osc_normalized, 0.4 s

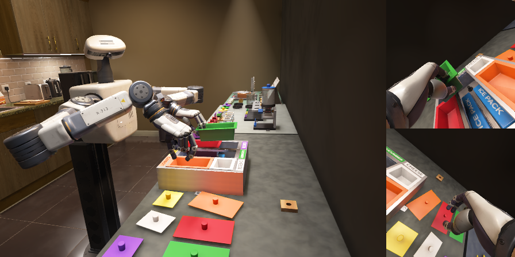R 520 -361 992, 0 0 -100, 100 1 0, 30, tips 15 24 124, 24 69 125, 6 69 125, -10 40 66, -21 39 60. L 496 -22 960, 46 -9 -88, -87 17 -47, 0, tips 16 -42 124, 20 -56 125, 4 -53 125, -13 -50 121, -27 -52 108. Base. Camera 760 -1043 1282, -26 92 -27, 96 26 -6

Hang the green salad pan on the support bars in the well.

[0.000, 0.000, 0.000, 0.000, 0.000, 0.000, 0.38, 0.000, 0.000, 0.000, 0.000, 0.000, 0.000, 0.000, 0.000, 0.000, 0.000, 0.000, 0.000, 0.000, 0.000, 0.000, -0.023, -0.189, -0.211, 0.000, 0.005, -0.010, 1.00, 0.000, 0.000, 0.000, 0.000, 0.000, 0.000, 0.000, 0.000, 0.000, 0.000, 0.000, 0.000, 0.000, 0.000, 0.000, 0.000, 0.000, 0.000]
